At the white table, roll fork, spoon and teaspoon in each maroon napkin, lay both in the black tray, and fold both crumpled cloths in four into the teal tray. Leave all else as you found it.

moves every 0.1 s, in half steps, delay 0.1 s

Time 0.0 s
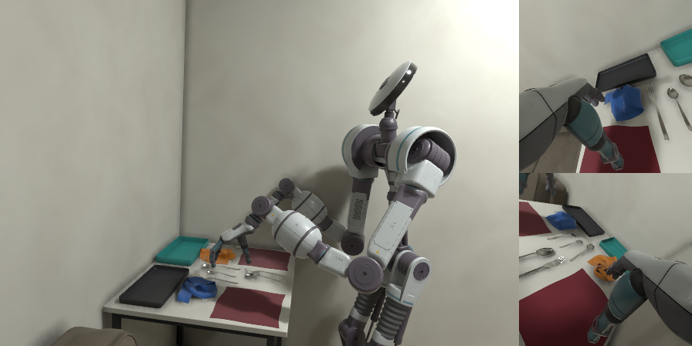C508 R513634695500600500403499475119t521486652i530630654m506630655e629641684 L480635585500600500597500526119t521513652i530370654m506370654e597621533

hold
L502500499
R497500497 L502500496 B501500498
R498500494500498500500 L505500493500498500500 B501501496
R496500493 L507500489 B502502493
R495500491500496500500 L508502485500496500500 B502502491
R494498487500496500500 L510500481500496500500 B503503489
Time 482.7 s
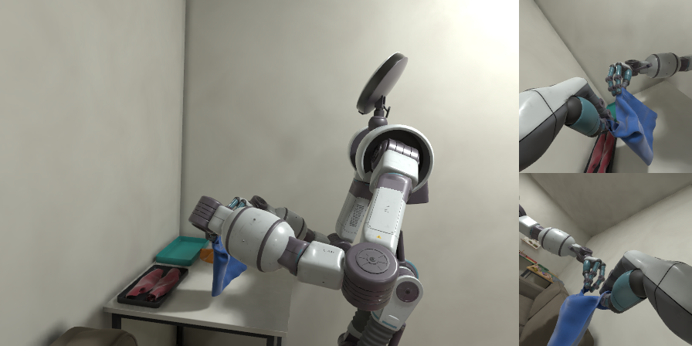C508 R477594574456550425482414453000t519548653i528564654m506564654e601639647 L467594540493586551511551415000t518446652i533441654m505440655e567579438

hold
hold
hold
hold
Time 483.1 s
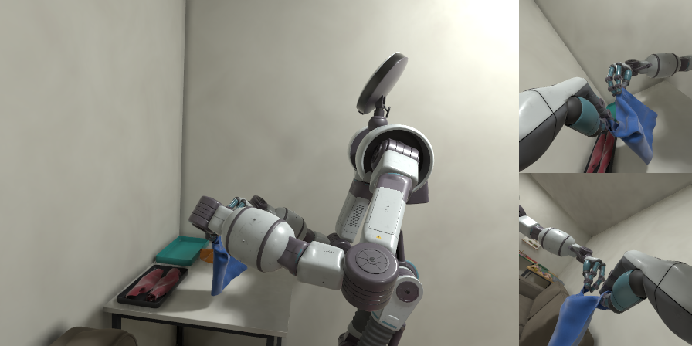C508 R477594574456550425482414453000t519548653i528564654m506564654e601639648 L467594539493586551511551415000t518446652i533441654m505440655e567579438

R501500510508498491500e486492546 L501502504499502498500
R501502520516498481500e468480593 L501504510499504498500
R501500528520498478500e458468617 L500506513497504500500
R502504530522498479500e457462610 L500508513497504500500
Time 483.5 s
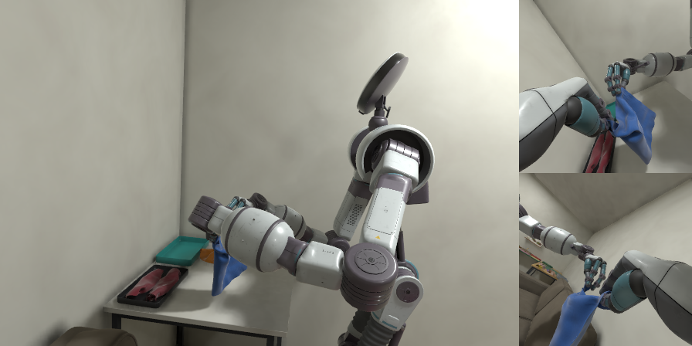C508 R477595577461559429476419447000t519548653i528564654m506564654e596635662 L467595541495586550509551414000t518446652i533441654m505440655e565580439

R500502531523498483500e459462588 L501504510497506500500
R498504531524500485500 L501506510497506500500
R493504535527502485500 L501506510497506500500
R490502540527504485500 L502504512
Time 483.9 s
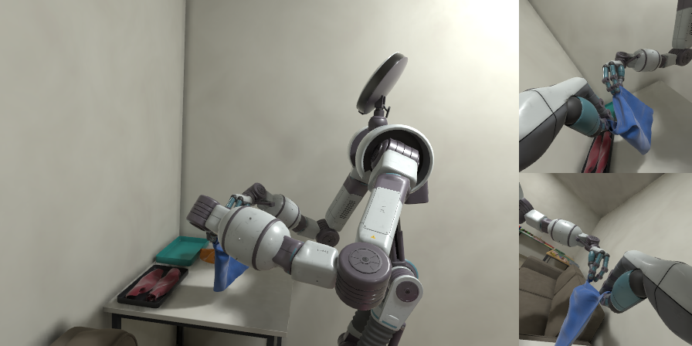C508 R477596584470574440466433434000t519548653i528564654m506563654e588628677 L467597543496587548506548413000t518446652i533441654m505440655e563581441

R489502546525504486500 L502504512499504498500
R489502543522502489500 L502506512497506500500
R491502536519502492500 L501504507
R492500525515502493500 L500502506
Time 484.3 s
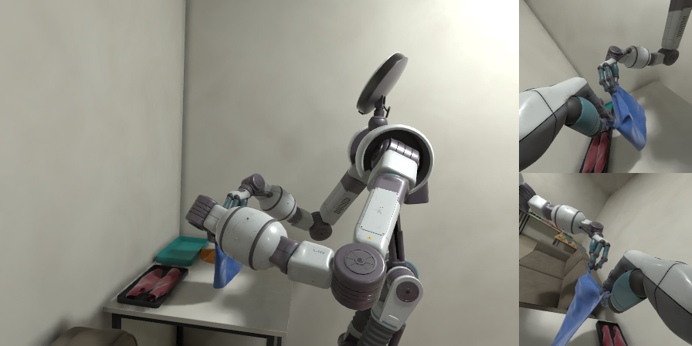C508 R475597593475585454460448425000t519549652i528564654m506564654e581621685 L468598545498588547503547412000t518446652i533441654m505440655e561582442

R496502514
hold
hold
hold
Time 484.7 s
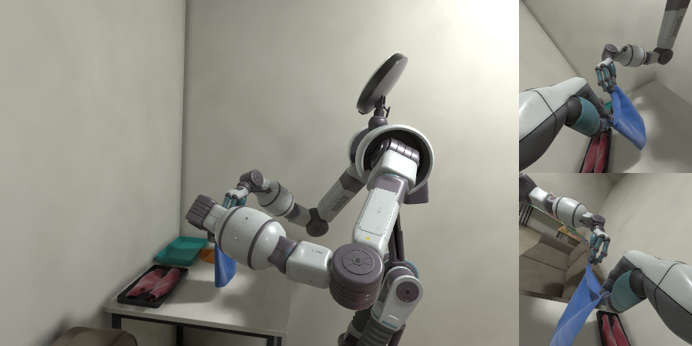C508 R475598596477588458458453423000t520549652i528564654m506564654e580620687 L468598546498588547503547412000t518446652i533441654m505440655e561582442

hold
hold
hold
hold
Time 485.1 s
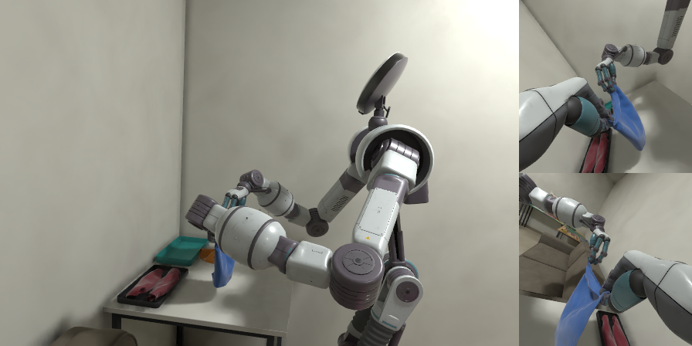C508 R475598596477588458458453423000t520549652i528564654m506564654e580620687 L468598546498588547503547412000t518446652i533441654m505440655e561582442

hold
hold
hold
hold
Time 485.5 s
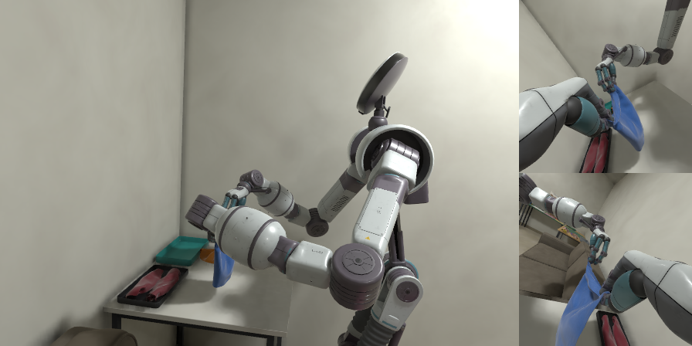C508 R475598596477588458458453423000t520549652i528564654m506564654e580620687 L468598546498588547503547412000t518446652i533441654m505440655e561582442

hold
hold
hold
hold
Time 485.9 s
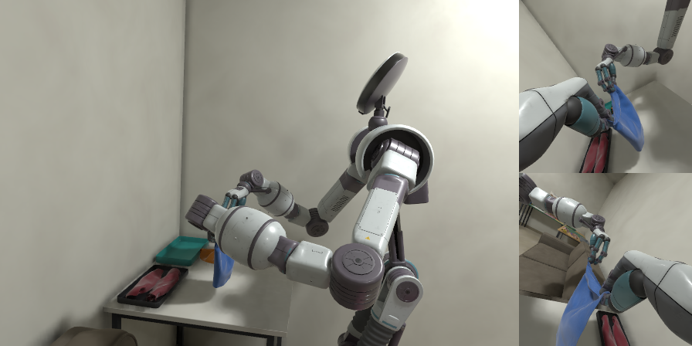C508 R475598596477588458458453423000t520549652i528564654m506564654e580620687 L468598546498588547503547412000t518446652i533441654m505440655e561582442

hold
hold
hold
hold
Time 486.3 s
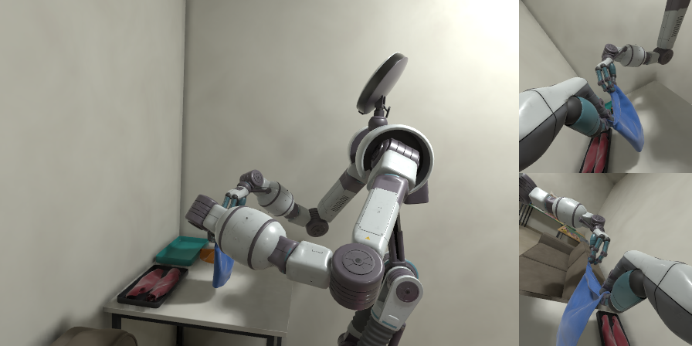C508 R475598596477588458458453423000t520549652i528564654m506564654e580620687 L468598546498588547503547412000t518446652i533441654m505440655e561582442

hold
Re499508483
R500498500e502522456
Re505530435
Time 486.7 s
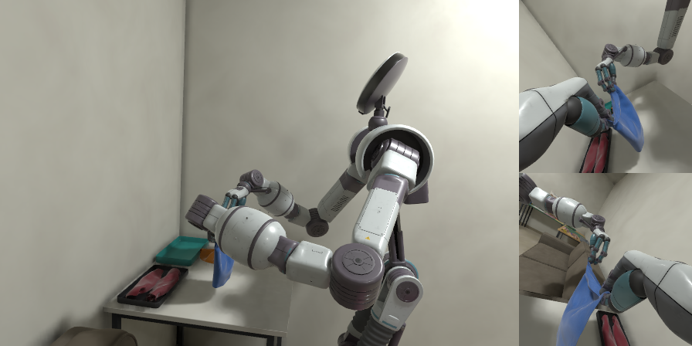C508 R475597596477588458458452423000t520549652i528564654m506564654e580622683 L468598546498588547503547412000t518446652i533441654m505440655e561582442

Re503530426 L500500497500502500500
R500500500503500500500e502528425
R500502500e500524423 L500502500
Re500520423
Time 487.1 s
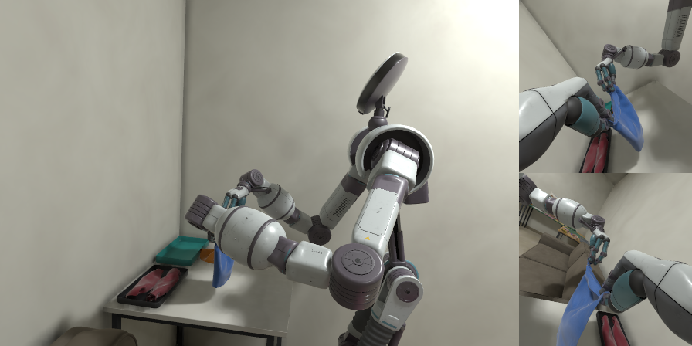C508 R475598596478588458458453422000t520549652i528564654m506564654e581628667 L468598546499588547503547412000t518446652i533441654m505440655e561582443

Re499516422
Re501516421
Re498510423
Re497506447
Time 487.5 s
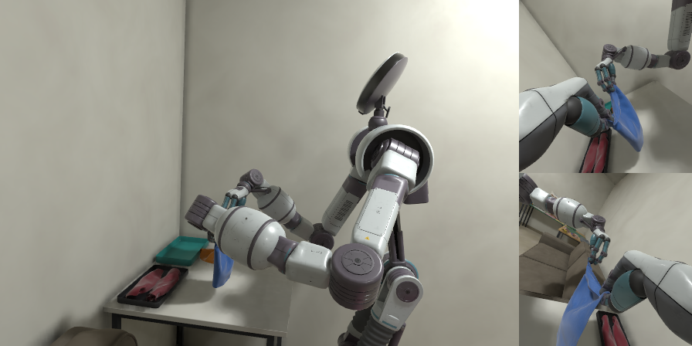C508 R475598596477588458458453422000t520549652i528564654m506564654e582632651 L468598546498588547503547412000t518446652i533441654m505440655e561582443

hold
hold
hold
hold
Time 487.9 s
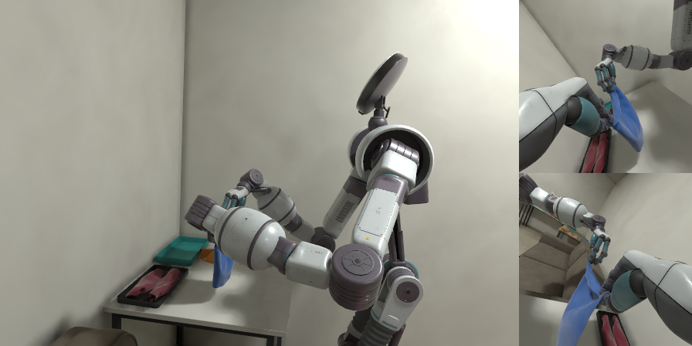C508 R475598596477588459458453422000t520549652i528564654m506564654e581632648 L468598546498588547503547412000t518446652i533441654m505440655e561582443

hold
hold
hold
hold
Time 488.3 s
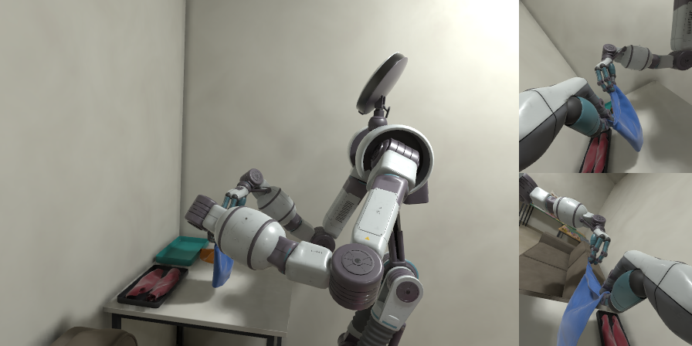C508 R475598595477588459458453422000t520549652i528564654m506564654e581632648 L468598546498588547503547412000t518446652i533441654m505440655e561582443

R502502506502500499500e502498514 L503502503
R506506513503500497500e504498533 L506506508497504500500
R510508518503500497500e509498545 L509508511497506500500
R513512521505500496500e512498548 L512510514497508500500
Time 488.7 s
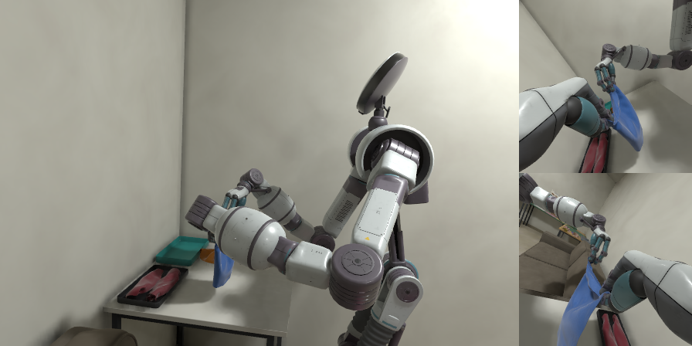C508 R476598597478589460458455422000t520549652i528564654m506564654e582632653 L468599546499589546501546411000t518446652i533441654m505440655e560582443

R514512522506500498500e510496549 L512512514497508500500
R514512522506500498500e510496549 L512512514497508500500
R514512522506500498500e512494551 L512512514497508500500
R514510522505500496500e512492548 L512510514497510500500
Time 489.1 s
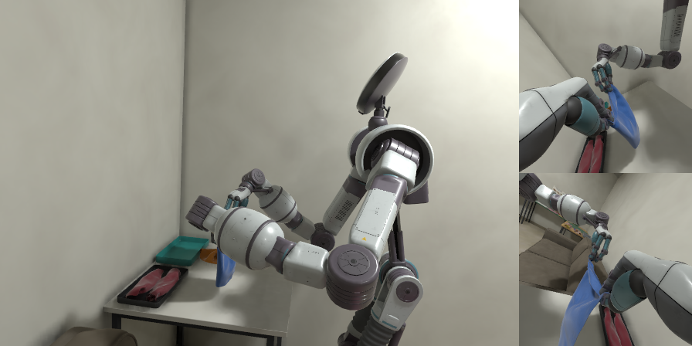C508 R478601601480591464457458420000t520549652i528564654m506564654e584631663 L471601550501589545497545411000t518446652i533441654m505440655e559584445

R512510524505500496500e510494536 L510510512497508500500
R511512522505500496500 L509512511497508500500
R509510516 L506508508497506500500
R506504513504500499500 L504504505497504500500
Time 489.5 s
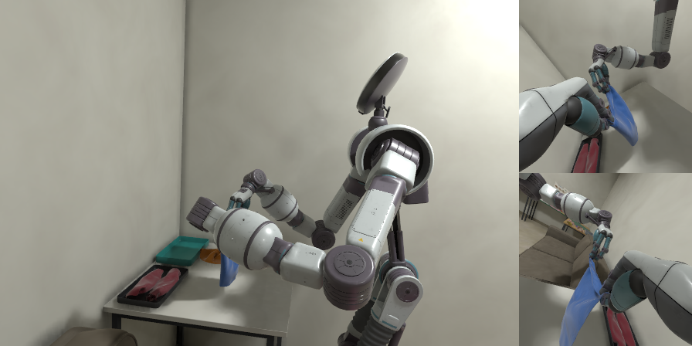C508 R481603606482592466456462419000t520549652i528565655m506564654e586630669 L473604552504590543492543410000t518445652i533441654m505440655e557585447

hold
R501500504
L500500497
hold
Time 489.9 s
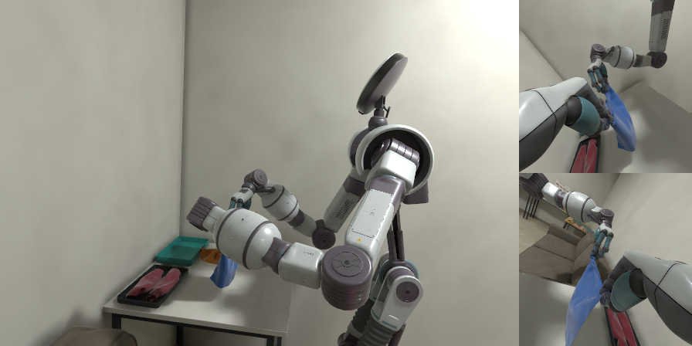C508 R481604607482593467456463418000t520549652i528565655m506564654e586630669 L474604553504590542491543410000t518445652i533441654m505440655e557585447

hold
hold
hold
hold
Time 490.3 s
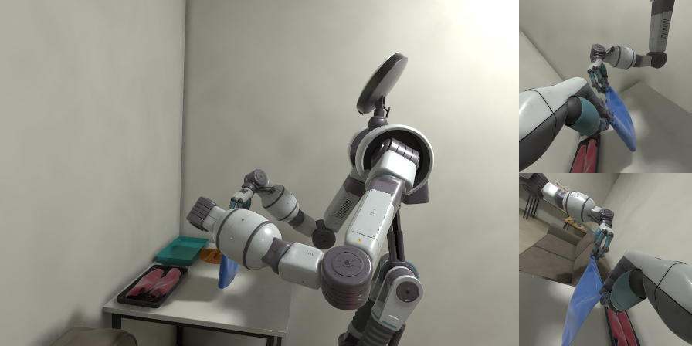C508 R481604607482593467456463418000t520549652i528565655m506564654e586630669 L474604553504590542491543410000t518445652i533441654m505440655e557585447

hold
hold
hold
hold
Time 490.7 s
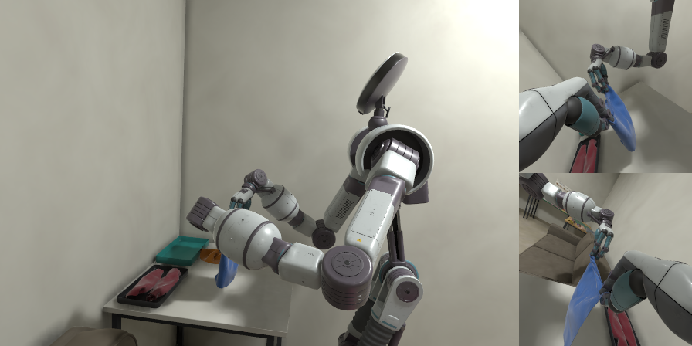C508 R481604607482593467456463418000t520549652i528565655m506564654e586630669 L474604553504590542491543410000t518445652i533441654m505440655e557585447

hold
hold
hold
hold
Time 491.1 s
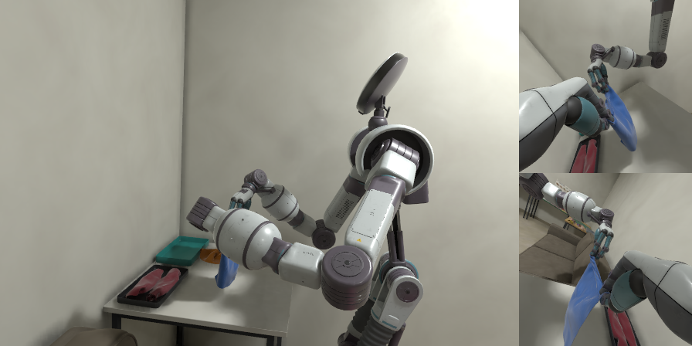C508 R481604607482593467456463418000t520549652i528565655m506564654e586630669 L474604553504590542491543410000t518445652i533441654m505440655e557585447

hold
hold
hold
hold
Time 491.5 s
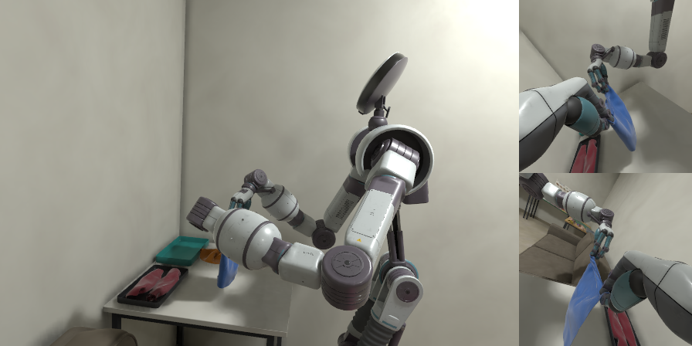C508 R481604607482593467456463418000t520549652i528565655m506564654e586630669 L474604553504590542491543410000t518445652i533441654m505440655e557585447

hold
hold
L500500497500502500500
L499500496500504500500
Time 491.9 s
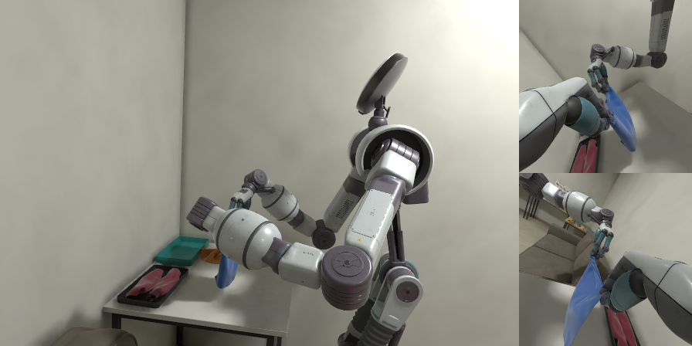C508 R481604607482593467456463418000t520549652i528565655m506564654e586630669 L474604553504590542491543410000t518445652i533441654m505440655e557585447

L498500491498506501500
L498500488497508500500
L497500487499512498500
L495500485500512500500
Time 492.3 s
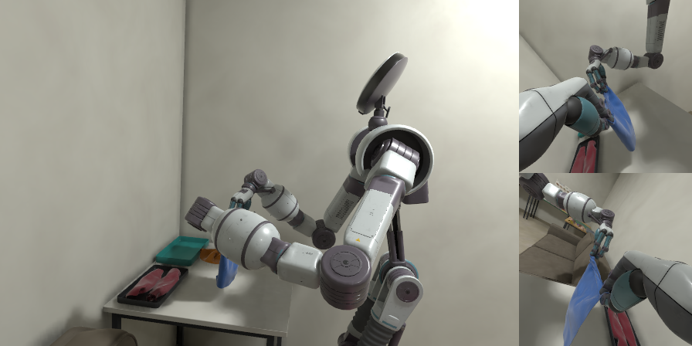C508 R481604607482593467456463418000t520549652i528565655m506564654e586630669 L474604552506591542487542410000t518445652i533441654m505440655e555585448

L495500485500510500500
L497500487497508500500
L497500490497506500500
L498498491
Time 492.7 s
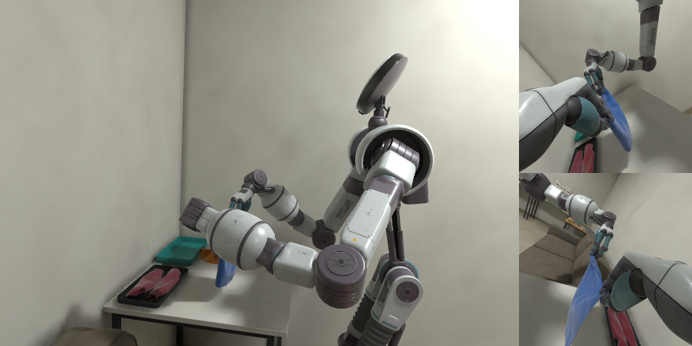C508 R481604606482593467456463418000t520549652i528565655m506565654e586630669 L473604550509590542481543412000t518445652i533439654m505439655e553585449

hold
hold
hold
hold
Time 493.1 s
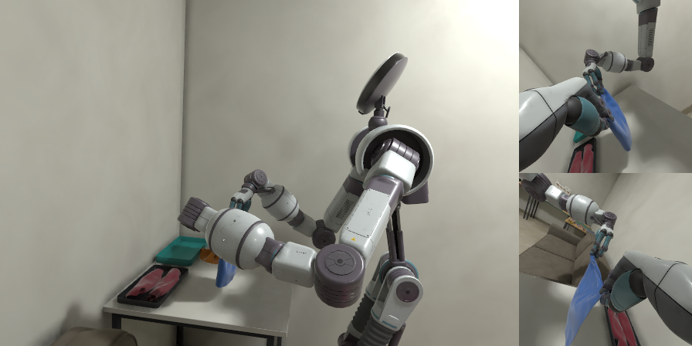C508 R481604606482593467456463418000t520549652i528565655m506565654e586630669 L473604550509590542480543412000t518445652i533439655m505439655e553585450

hold
hold
hold
L498500494500502500500
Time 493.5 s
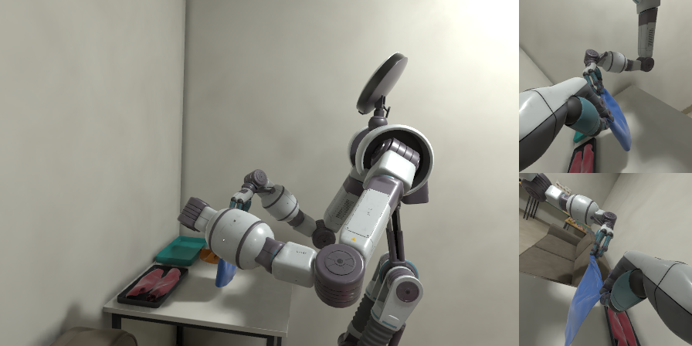C508 R481604606482593467456463418000t520549652i528565655m506565654e586630669 L473604550509590542480543412000t518445652i533439655m505439655e553585450

hold
R500496506500502500500 L499498496
R498484504498508501500 L500496506500494500500
R494468502497516503500 L500492516502488499500
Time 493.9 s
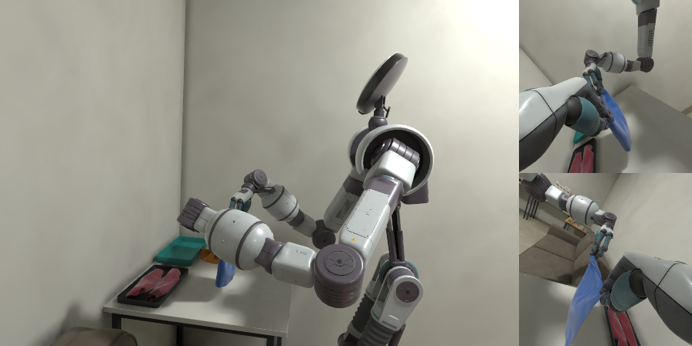C508 R481603606482593467455462419000t520549652i528565655m506565654e586630669 L473604550509590542480543412000t518445652i533439655m505439655e553586450

R492450499495522507500e499494517 L504490526504482499500
R490438495494528508500e497492521 L506488535506476500500
R489434493491530508500 L505488540507474499500
R491436492491530508500e493498498 L505488540508474501500e525504486
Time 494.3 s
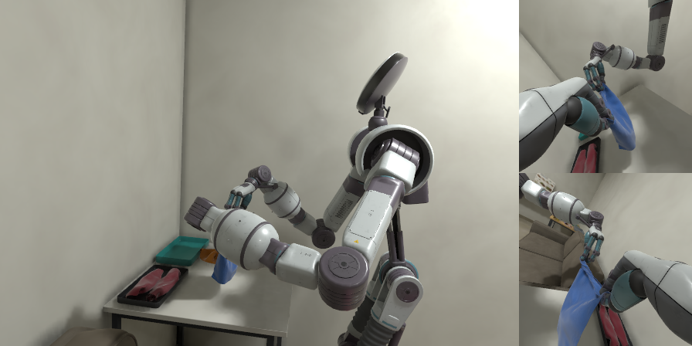C508 R479593606473590467444457429000t520549652i528565655m506564654e585629670 L474602557504589546493546411000t518445652i533439654m505440655e557587448

R488438492491530508500e491494511 L503490537508474501500
R488440492494530508500e487496498 L504490536508472501500
R489442493492530509500e487498485 L506490537508472501500
R492440491493528511500e483494499 L506488535508472503500
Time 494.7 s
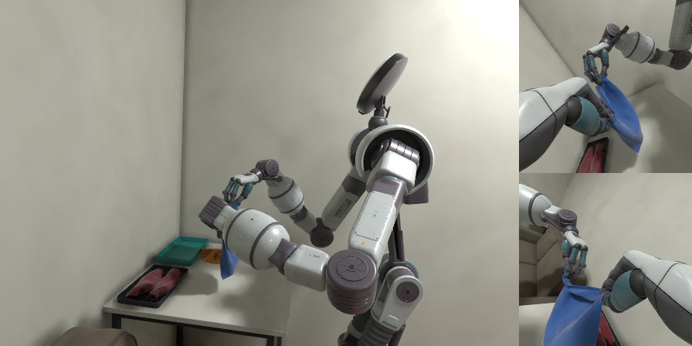C508 R476580604462587469433451445000t520549652i528565655m506564654e583628669 L474600565495586550509550414000t518445652i533439654m505440655e562587446

R492440491495528512500e480494496 L504488533508474503500
R491442492495530512500e478492493 L504488533507474502500
R492448494495528510500e476488499 L505490530507474502500
R494452492495524510500e472484508 L504492526507476502500
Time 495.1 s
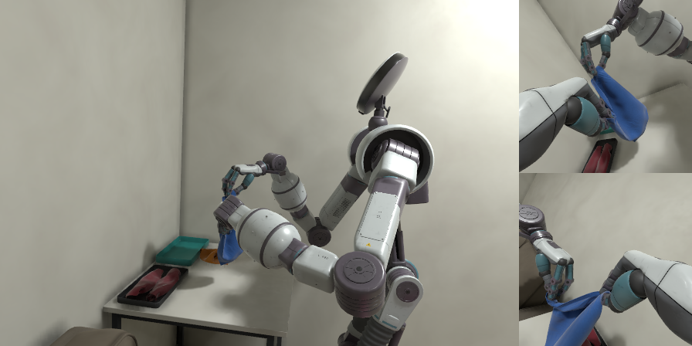C508 R474568603449582474427443462000t520549652i528565655m506564654e577626669 L474598572485584552524554419000t518445652i533439655m505440655e565587444

R495464494497520508500e477486507 L504494520505482503500
R495472497497516505500e483490504 L503496516504486502500
R497482500e490494503 L502494509
Re497500503
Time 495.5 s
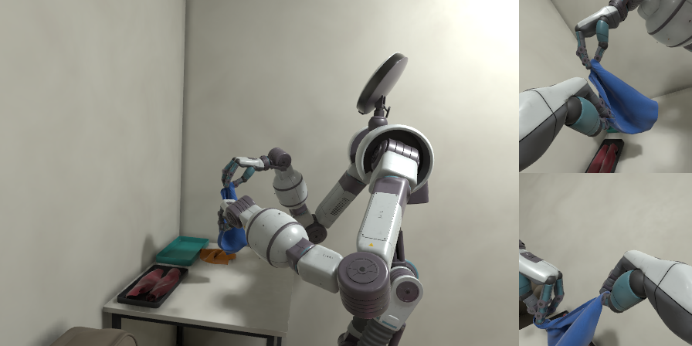C508 R472560602442579479426439473000t520549652i528565655m506564654e573623670 L475597576477582552533557425000t519445652i533439655m505440655e567587443

R500502500501500502500
L500500500501500502500
R500500500498500501500
R500500500
